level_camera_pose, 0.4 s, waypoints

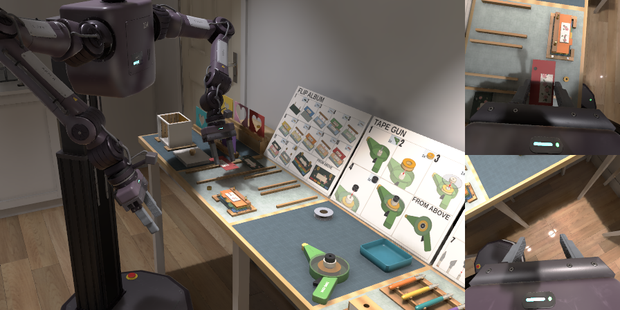R -190 626 1116, 50 87 2, 4 0 -100, 71. L -26 686 1642, 22 89 -41, -88 0 -48, 49. Camera 771, 0 38 93, 100 0 0
R452656529550587502504500400071 L493671661522589459412500452049

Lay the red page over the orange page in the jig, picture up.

L498672630522589459412500453047
